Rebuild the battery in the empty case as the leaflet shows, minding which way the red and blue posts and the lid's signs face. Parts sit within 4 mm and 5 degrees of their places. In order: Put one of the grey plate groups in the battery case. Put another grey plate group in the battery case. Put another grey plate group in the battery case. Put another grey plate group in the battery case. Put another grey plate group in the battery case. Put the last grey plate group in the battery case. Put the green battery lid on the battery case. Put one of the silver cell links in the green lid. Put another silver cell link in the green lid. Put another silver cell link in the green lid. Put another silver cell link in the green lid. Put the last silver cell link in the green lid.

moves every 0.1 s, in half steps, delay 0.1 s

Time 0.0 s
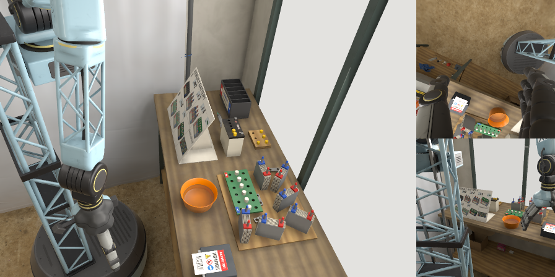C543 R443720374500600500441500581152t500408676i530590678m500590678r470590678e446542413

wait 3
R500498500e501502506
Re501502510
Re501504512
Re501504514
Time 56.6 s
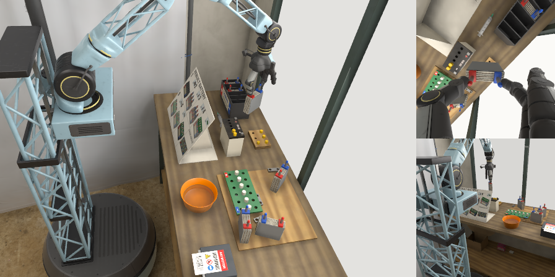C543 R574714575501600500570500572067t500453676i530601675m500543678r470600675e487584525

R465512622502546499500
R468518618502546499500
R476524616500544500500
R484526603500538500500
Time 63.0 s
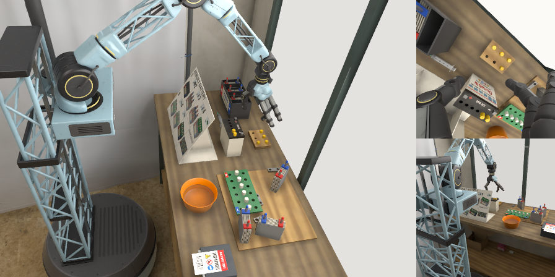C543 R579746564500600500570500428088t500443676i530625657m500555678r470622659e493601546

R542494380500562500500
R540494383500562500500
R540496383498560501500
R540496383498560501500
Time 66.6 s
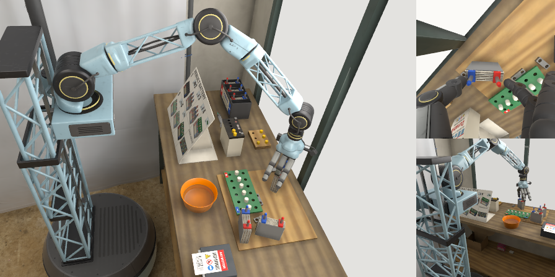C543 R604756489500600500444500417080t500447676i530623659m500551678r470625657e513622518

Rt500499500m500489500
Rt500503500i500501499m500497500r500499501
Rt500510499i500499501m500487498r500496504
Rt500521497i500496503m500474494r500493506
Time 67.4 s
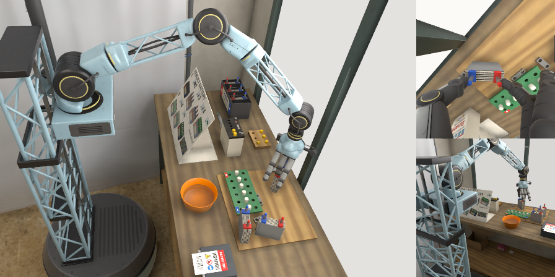C543 R604757489500600500444500417067t500451676i530614666m500542678r470613667e513622519

Ri500492505r500492505
Rt500528494i500495503r500492505
hold
R500492500i500496502r500495503
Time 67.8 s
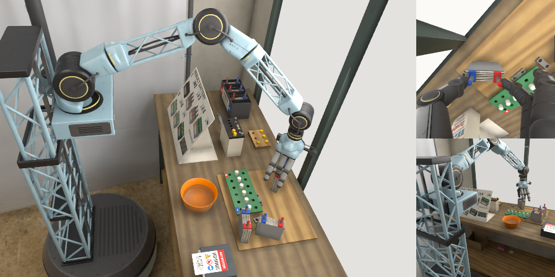C543 R604757489500600500444500417067t500452676i530606671m500542678r470605672e513622519

R499484504500498500500
R495472516500492500500i500495502
R490458533500486500500i500496502
R481446557500476500500i500496502
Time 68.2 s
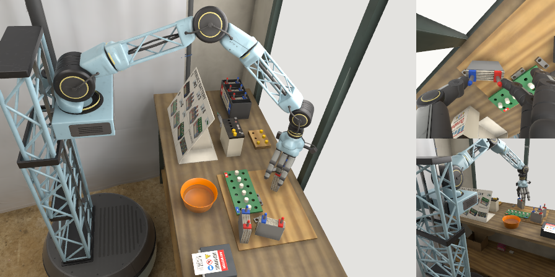C543 R603754491500600500447500415067t500452676i530601674m500543678r470601674e512620519

R476448578500466500500i500495502
R470454599500458500500
R465458609500454500500
R463460616500450500500
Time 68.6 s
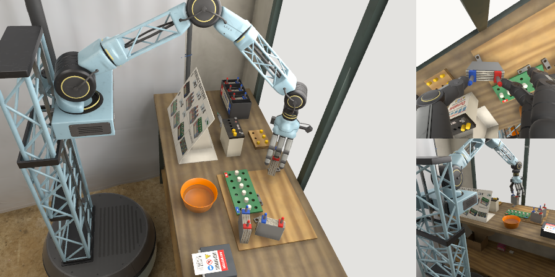C543 R598745508500600500471500404067t500452676i530596676m500543678r470601674e506610526

R461460617500448500500
R462460618502450499500
R462460619502450499500
R463460616500450500500
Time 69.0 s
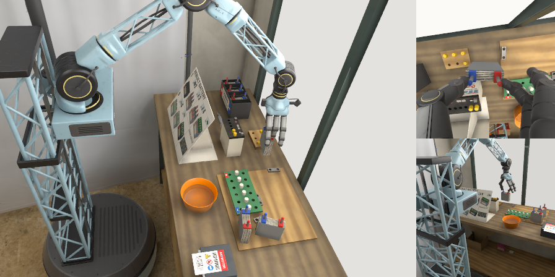C543 R590738533501600500508500400067t500452676i530595676m500543678r470601674e497601536

R463460616501450502500
R464462618501450502500
R463460616500450500500
R461460617500450500500
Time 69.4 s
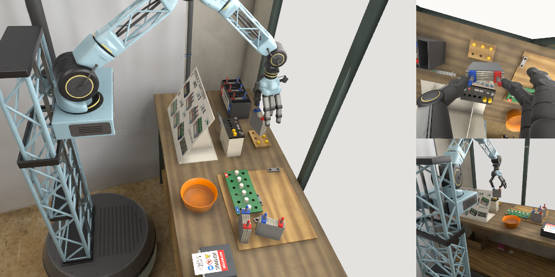C543 R583731558501600500544500410067t500452676i530595676m500543678r470601674e490595543

R462460619502450499500
R463460616502450499500
R463462616500448500500
R462464618500448500500
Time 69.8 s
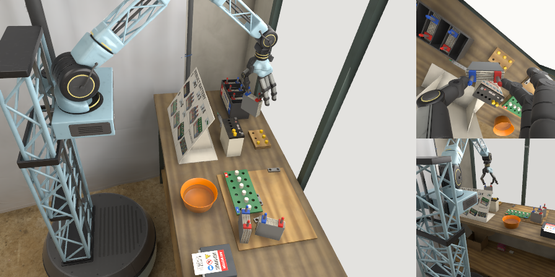C543 R575723583501600500574499432067t500452676i530595676m500543678r470601674e483591550

R462468619500450500500
R462472617501450502500
R464476618500448500500
R467482619500448500500
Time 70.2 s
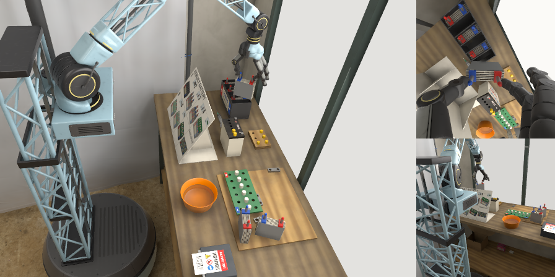C543 R567718608501600500594499465067t500452676i530595676m500543678r470601674e479592557

R467484621502450499500
R476486616502452499500
R481490606500456500500
R490500588500464500500
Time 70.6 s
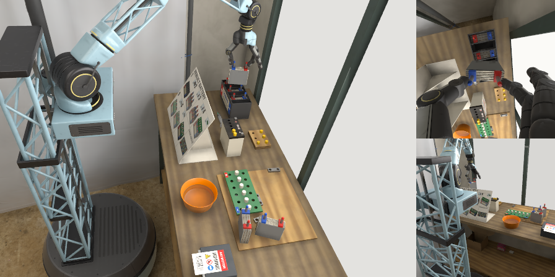C543 R561716633501600500600499501067t500452676i530595676m500543678r470601674e478598566

R496510569502472499500
R500524542502482499500
R500532523502490499500
R499538509
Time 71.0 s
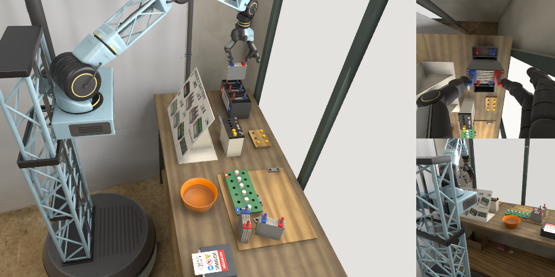C543 R560720646501600500598499520067t500452676i530595676m500543678r470601674e480608573

R499534503
R499522498
R499510498
hold
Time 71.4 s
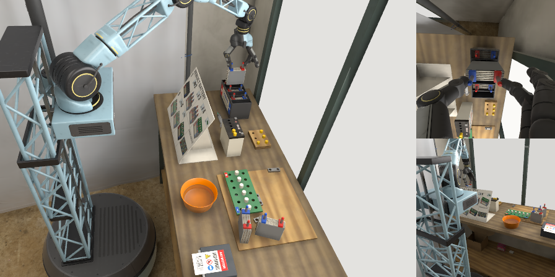C543 R560728647501600500598499520067t500452676i530595676m500543678r470601674e481612575

R499496498
hold
hold
hold
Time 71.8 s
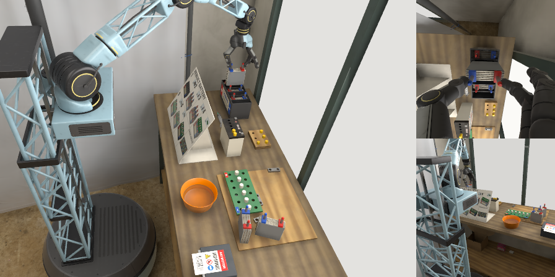C543 R560728647501600500598499520067t500452676i530595676m500543678r470601674e481613575

hold
hold
hold
R498494501
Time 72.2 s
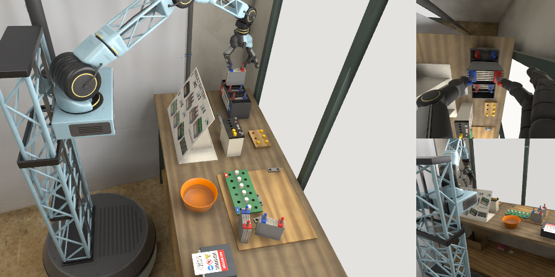C543 R560728647501600501598498520067t500452676i530595676m500543678r470601674e481613575

R498498501
R498502501500502500500
R498506501
R498510501
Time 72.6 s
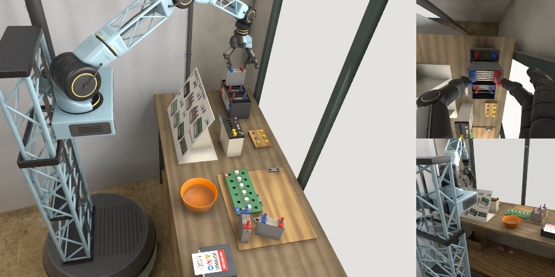C543 R560730647501600500598499519067t500452676i530595676m500543678r470601674e482613575

R498514501
R497524499
R499534498
R499552498
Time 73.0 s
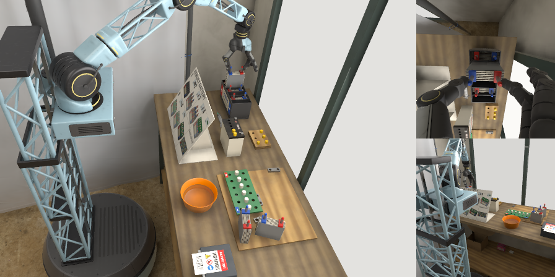C543 R560735648501600500598499519067t500452676i530595676m500543678r470601674e482615576

R500562500
R497564499
R497558499
R499544498
